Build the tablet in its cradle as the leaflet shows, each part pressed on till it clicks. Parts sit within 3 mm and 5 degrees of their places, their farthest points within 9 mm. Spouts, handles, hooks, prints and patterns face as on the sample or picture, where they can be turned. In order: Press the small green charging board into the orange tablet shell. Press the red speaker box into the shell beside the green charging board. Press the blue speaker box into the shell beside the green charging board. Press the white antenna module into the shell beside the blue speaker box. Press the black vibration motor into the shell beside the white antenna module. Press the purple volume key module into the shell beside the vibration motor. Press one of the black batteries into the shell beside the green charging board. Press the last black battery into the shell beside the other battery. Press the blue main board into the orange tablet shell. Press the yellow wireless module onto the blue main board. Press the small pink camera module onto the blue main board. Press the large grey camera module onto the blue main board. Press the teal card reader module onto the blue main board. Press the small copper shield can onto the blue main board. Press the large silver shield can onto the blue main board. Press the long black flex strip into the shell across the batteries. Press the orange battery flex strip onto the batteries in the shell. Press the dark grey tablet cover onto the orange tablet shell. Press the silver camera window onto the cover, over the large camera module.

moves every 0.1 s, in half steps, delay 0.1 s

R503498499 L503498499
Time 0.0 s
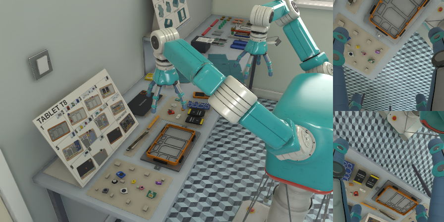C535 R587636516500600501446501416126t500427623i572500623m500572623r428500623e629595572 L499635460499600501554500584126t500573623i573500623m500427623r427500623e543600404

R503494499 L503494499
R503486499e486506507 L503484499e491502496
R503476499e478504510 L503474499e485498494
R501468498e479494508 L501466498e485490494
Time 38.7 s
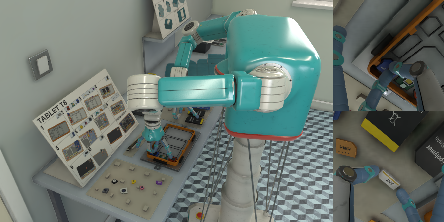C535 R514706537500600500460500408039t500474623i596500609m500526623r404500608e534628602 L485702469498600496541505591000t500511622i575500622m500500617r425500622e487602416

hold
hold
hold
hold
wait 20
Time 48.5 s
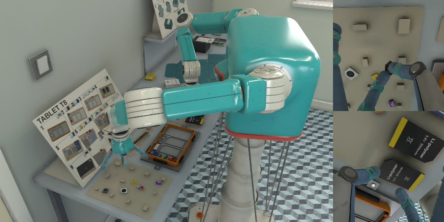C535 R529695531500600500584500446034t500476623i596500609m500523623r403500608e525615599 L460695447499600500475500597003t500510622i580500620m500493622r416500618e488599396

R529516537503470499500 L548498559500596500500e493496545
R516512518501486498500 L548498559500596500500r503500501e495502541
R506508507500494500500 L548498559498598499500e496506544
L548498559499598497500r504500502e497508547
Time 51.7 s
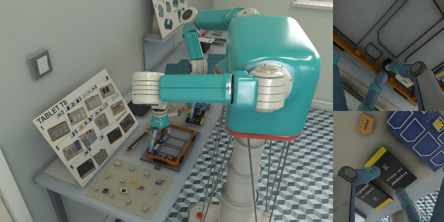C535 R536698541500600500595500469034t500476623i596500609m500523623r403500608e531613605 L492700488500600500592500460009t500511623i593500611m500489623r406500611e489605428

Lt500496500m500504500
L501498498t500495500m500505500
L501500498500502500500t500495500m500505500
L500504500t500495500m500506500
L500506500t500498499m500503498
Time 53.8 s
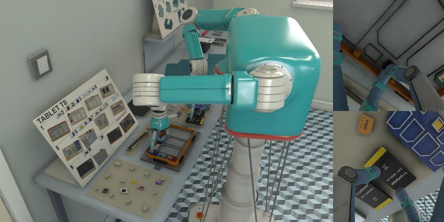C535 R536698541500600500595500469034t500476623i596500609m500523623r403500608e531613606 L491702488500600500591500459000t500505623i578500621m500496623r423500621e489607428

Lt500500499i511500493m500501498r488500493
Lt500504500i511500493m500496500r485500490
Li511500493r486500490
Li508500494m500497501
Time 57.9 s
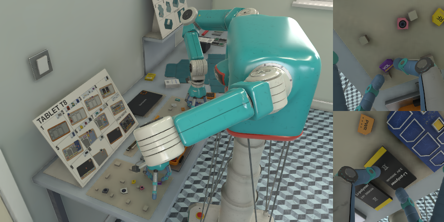C535 R536698541500600500595500469034t500476623i596500609m500523623r403500608e531613606 L490704433500600500400500509023t500519623i595500610m500482623r404500608e497608374

hold
hold
hold
L500500500t500496500i501500499m500505500
hold
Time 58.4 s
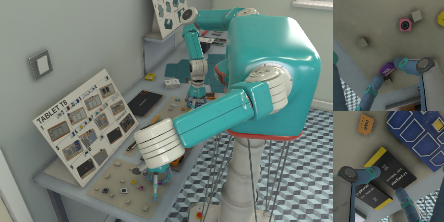C535 R536698541500600500595500469034t500476623i596500609m500523623r403500608e531613606 L490706433500600500400500509025t500520623i595500610m500481623r404500608e497609375

L503500499t500496500m500505500
Lt500496500m500505500
Lm500503500
Lt500497498m500505497
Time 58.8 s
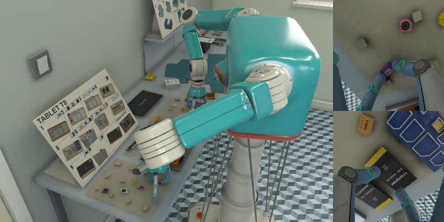C535 R536698541500600500595500469034t500476623i596500609m500523623r403500608e531613606 L490706433500600500400500509016t500515623i594500610m500485623r404500608e497610375

Lt500495497i499500500m500508495r502500502
L500498500i498500502r504500504
L500494500t500496498i497500502m500507497r505500504
L502486501t500495498i497500502m500508496r505500504
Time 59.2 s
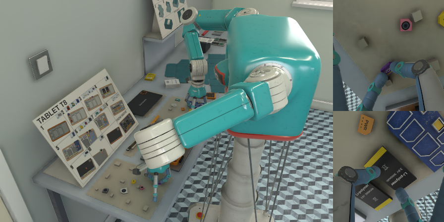C535 R536698541500600500595500469034t500476623i596500609m500523623r403500608e531613606 L490706433500600500400500509010t500512622i592500612m500489621r405500610e497610375

L502470505500504500500t500494498i497500502m500509496r505500504
L502454516500514500500t500493497i494500504m500510495r505500504
L505452539500536500500r506500504e481466529
L505458563500558500500i494500504r504500502
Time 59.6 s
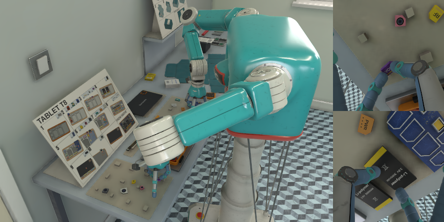C535 R536698541500600500595500469034t500476623i596500609m500523623r403500608e531613606 L490701434500600500401500513009t500513622i588500615m500490622r411500615e497606375

L506474586500574500500i494500503r502500502
L507486597500586500500i494500503r504500502
L510496601502590501500i495500503r506500503
L508498604502592501500i495500502r504500502e479504602
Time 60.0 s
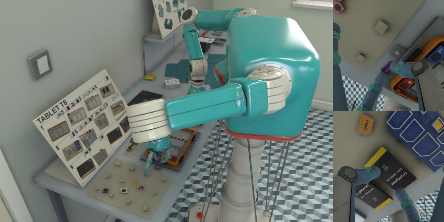C535 R536698541500600500595500469034t500476623i596500609m500523623r403500608e531613606 L492695452500600499421501561009t500513622i580500619m500490622r416500618e490603390

L508498604502592501500i496500502r505500502e485498607
L509496603502592501500
L508498600500590500500r504500502
L507500597500588500500
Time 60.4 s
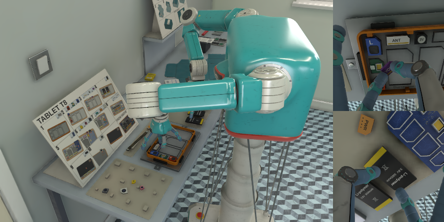C535 R536699541500600500595500469034t500476623i596500609m500523623r403500608e531613606 L493695474500600500478500598009t500513622i576500622m500490622r422500621e487604413

L507508582502576501500
L505516563502558501500
L504518537502534501500
L503514517502516501500
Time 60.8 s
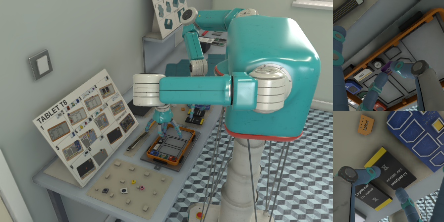C535 R536698541500600500595500469034t500476623i596500609m500523623r403500608e531613606 L494697493500600499534501594009t500513622i576500622m500490622r424500622e489607430

L502506505500506500500
L502500501500502500500
hold
hold
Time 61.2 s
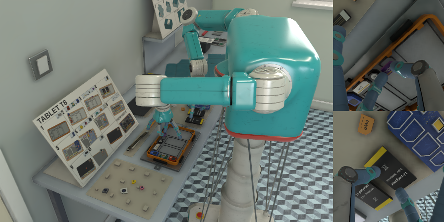C535 R536698541500600500595500469034t500476623i596500609m500523623r403500608e531613606 L495699495500600499541500591009t500513622i576500622m500490622r424500622e490609433

R502500501t500496500m500505500 L499502497
R504504502t500487500m500513500 L499508497500502500500
R505508502t500480500m500521500 L499512497
R505510504500498500500t500481500m500520500 L501512498
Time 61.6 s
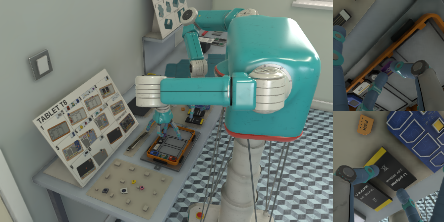C535 R536699541500600500595500469043t500471623i596500609m500528623r403500608e531613606 L494700495500600500541500591009t500513622i576500622m500490622r424500622e490610432

R505514504m500514500 L501508498
R504514502 L500506500
R503510499t500498500 L502510501
R500506500 L503516499
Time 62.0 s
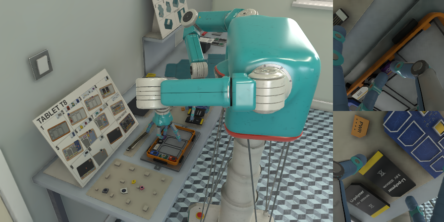C535 R537702542500600500595500470081t500453623i596500609m500547623r403500608e532616606 L494703494500600500542500591009t500512622i576500622m500489622r424500622e490612433

L503522499
R500500500 L501526498
L501526498
L502522496
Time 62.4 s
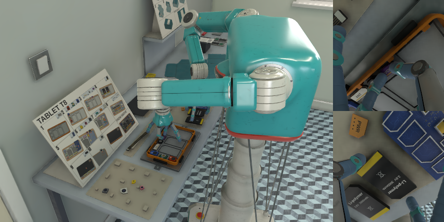C535 R537703542500600500595500470082t500452623i596500609m500548623r403500608e532616606 L494703495500600500542500591010t500511621i576500622m500488621r424500622e491612433

L502508496
L500494496
L502492496
L503492497
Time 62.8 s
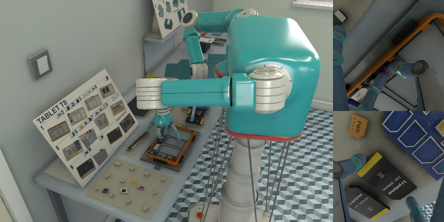C535 R537704542500600500595500470082t500452623i596500609m500548623r403500608e532617606 L494703494500600500542500591010t500512622i576500622m500489622r424500622e490612432

hold
hold
Rt500504500m500496500 L502496501
R503500499t500512500m500488500 Lt500496498i505500497m500507496r495500497
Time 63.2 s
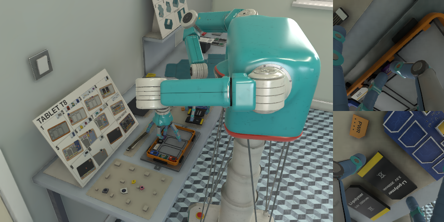C535 R537703542500600500595500470082t500452623i596500609m500548623r403500608e532616606 L494702494500600500542500591009t500512622i576500622m500489622r424500622e490612432

Rt500505500m500495500 L502498501t500501500i512500494m500500499r487500493
Rt500504499i499500501m500493499r501500501 L500496500t500504501i515500491m500495501r485500491
Rt500508498i496500504m500487497r504500503 L499486497500502500500t500504501i513500491m500494501
Rt500511498i495500504m500484497r507500505 L496474489500504500500m500495502r490500492
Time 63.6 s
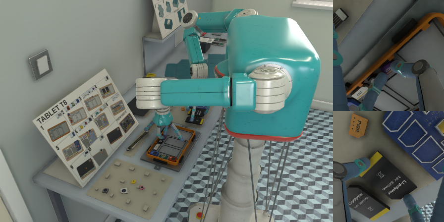C535 R537704542500600500595500470067t500460623i596500609m500541623r404500609e532617606 L494702494500600500542500591013t500514622i589500615m500487622r412500615e490612432

Ri494500505r505500504 L488466468500512500500i505500496
Ri494500505m500487498r505500504 L480462445500522500500
Rt500510498i496500503r506500504 L470470423502532501500
Ri497500502 L467482411500538500500i503500497
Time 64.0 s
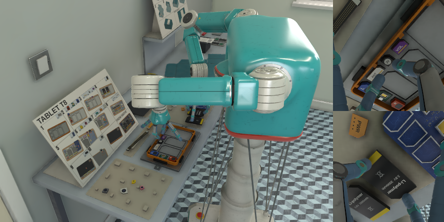C535 R537704542500600500595500470064t500461623i588500615m500538623r411500614e532617606 L491695486500600500553500585019t500516623i592500612m500484623r405500609e488606425

R500494500r506500504 L466488404500540500500i503500497
R501486498500502500500i498500501r506500503 L464488403501540498500i503500497
R498472490500514500500i498500501r506500503 L462490402501540498500i502500498e506472417
R490460478500530500500i497500502r506500503 L463492405500540500500
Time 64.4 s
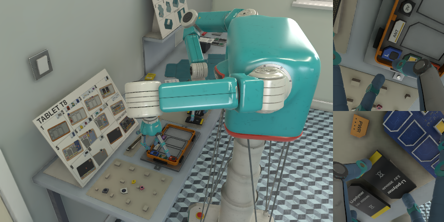C535 R537702541501600500595499468064t500461623i585500618m500539623r418500619e532616606 L483693465500600500576500565019t500516623i592500612m500484623r404500609e487600406

R481460459500554500500i496500502r505500502 L463490407499542502500i502500498
R473468442500576500500 L461490404500542500500i502500498
R470482434500588500500 L464492403500540500500
R469492432500594500500i497500501r501500501 L465492406502540501500i503500497
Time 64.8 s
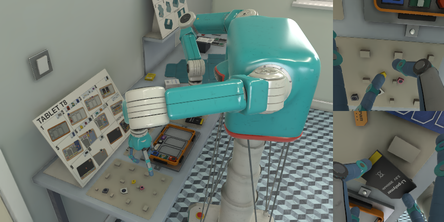C535 R531695532501600500571500430064t500461623i580500620m500539623r424500621e528617601 L474691444500600500592500539019t500516623i590500614m500484623r404500609e490596389

R470496430500598500500 L468498418500536500500
R468498429499598502500i496500502 L474504431500530500500
R467498431499596502500 L483508455500520500500
R467498431500598500500 L493508477500510500500
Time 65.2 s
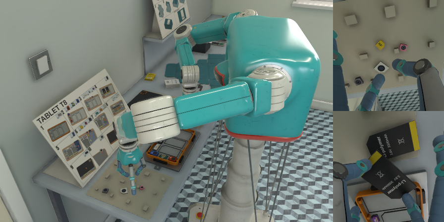C535 R524695517500600500506500400064t500461623i577500621m500539623r425500622e523628589 L467692427500600501599500516019t500516623i590500614m500484623r404500609e495594377

R467496431500598500500 L499504493
R469496432499596502500
R469498432499596502500
R467498431500598500500
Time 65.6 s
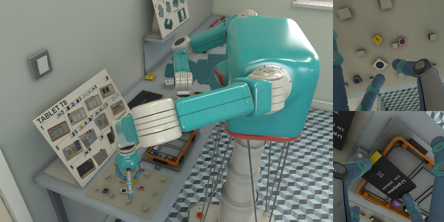C535 R517695501500600500438500421064t500461623i576500622m500539623r425500622e521638575 L467693425501600501599499513019t500516623i590500614m500484623r404500609e496595375

R467498431500596500500
R467498431499596502500
R469498432499596502500e506518426
R472500435500592500500
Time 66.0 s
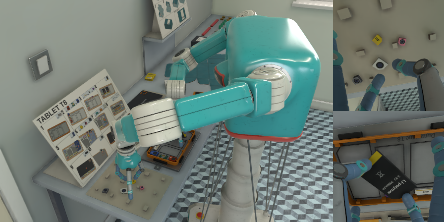C535 R509695486500600500401500483064t500461623i576500622m500539623r425500622e521645559 L467693425501600500599499513019t500516623i590500614m500484623r404500609e496595375

R474510445500578500500
R482518457500560500500
R490518474499538502500
R495514487499520502500
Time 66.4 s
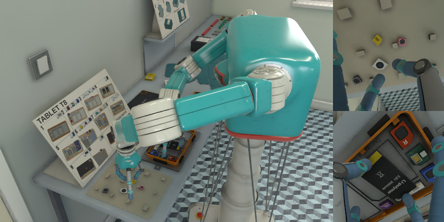C535 R503698475501600500407501536064t500461623i576500622m500539623r425500622e523648545 L467693425500600500599499513019t500516623i590500614m500484623r404500609e496595376

R499508497
hold
hold
hold
R499500497
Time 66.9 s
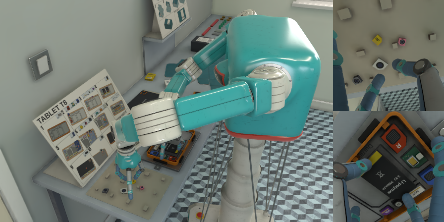C535 R503700474500600500409500541064t500461623i576500622m500539623r425500622e525650543 L467693425500600500599499513019t500516623i590500614m500484623r404500609e496595376

R498506495
R500510496
R501510498500502500500
R500508500
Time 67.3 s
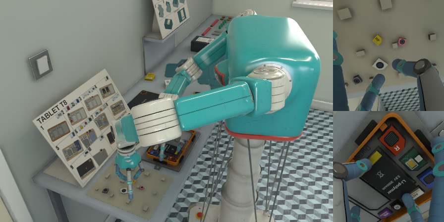C535 R503701473500600500408500540064t500461623i576500622m500539623r425500622e525650542 L467693425500600500599499513019t500516623i590500614m500484623r404500609e496595376

R501506498
R503510499
R502516501
R502522501
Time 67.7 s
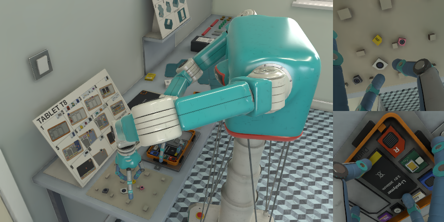C535 R502703473500600500409500541064t500462623i576500622m500539623r425500622e525650542 L467693425500600500599500513019t500516623i590500614m500484623r404500609e496595376

R502526501
R502526501501500498500
R502522501
R501508503
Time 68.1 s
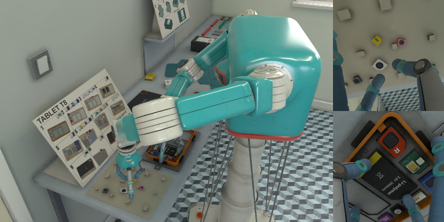C535 R502703473499600500409499541064t500461622i576500622m500539621r425500622e526651542 L467693425500600500599500513019t500516623i590500614m500484623r404500609e496595376

R501494503
R501490503
hold
hold
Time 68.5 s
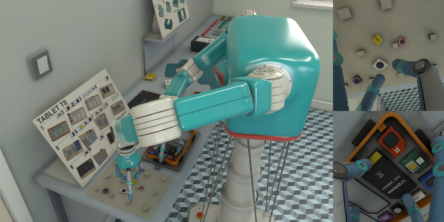C535 R502703474500600500409500541064t500462623i576500622m500539623r425500622e525651542 L467693425501600500599499513019t500516623i590500614m500484623r404500609e496595376

hold
R501496498
R501494498t500506499i505500497m500491498r494500497
R503486497t500499500i514500492m500498499r488500494
R504482500500498500500t500496500i514500491m500504500r481500488
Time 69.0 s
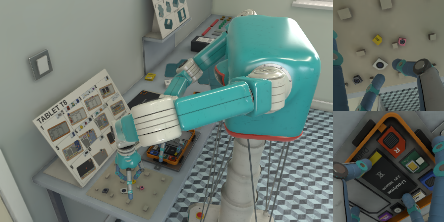C535 R502702473500600500409500541064t500462623i578500621m500539623r422500621e525650542 L467693425500600500599499513019t500516623i590500614m500484623r404500609e496595375

R504486500t500495500i511500493m500505500
R504494502i510500492r491500493
Rr496500496
Rm500501500
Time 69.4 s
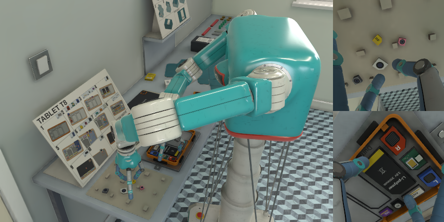C535 R503700473500600500409500540072t500457623i593500611m500543623r405500610e525650542 L467693425500600500599499514019t500516623i590500614m500484623r404500609e496595376

Rr498500498
Rr498500498
Rr498500498
Rr498500498
R502498501r498500498
Rr498500498
hold
Rr498500498
R503492503500498500500t500508500m500492500r496500496
R505484509500492500500t500512500m500488500r495500496
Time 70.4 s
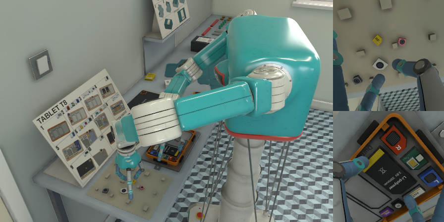C535 R503700474500600500409500540072t500457623i596500608m500543623r409500613e525650542 L467693425500600500599499513019t500516623i590500614m500484623r404500609e496595376

R514474524499478502500t500511500m500488500
R526470544499460502500t500503500i499500501m500494499e487488553
R537474565500444500500t500502500i501500500m500497500
R544484579500430500500t500503499i500500501m500496499r499500499
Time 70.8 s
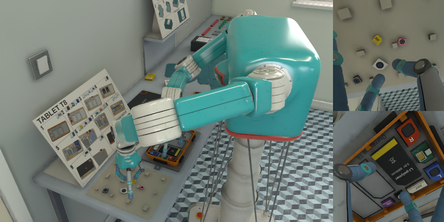C535 R506696479499600500403499524050t500468623i596500608m500532623r405500610e523649549 L467693425500600500599499513019t500516623i590500614m500484623r404500609e496595376

R549494587500424500500t500507499i497500503m500491498r501500501
R548498589503422499500t500501500i499500501m500498500r499500499
R548498589503420499500m500502501
R549498587500420500500t500497501
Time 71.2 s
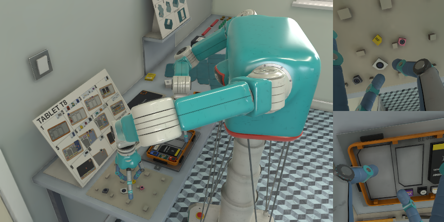C535 R516694498499600500405499469040t500473622i595500610m500526622r405500610e524645569 L467693425500600500599499513019t500516623i590500614m500484623r404500609e496595376

R550498590500422500500i501500499
R548500589503422499500i501500499
R542504578503430499500e520456572
R535512564500444500500
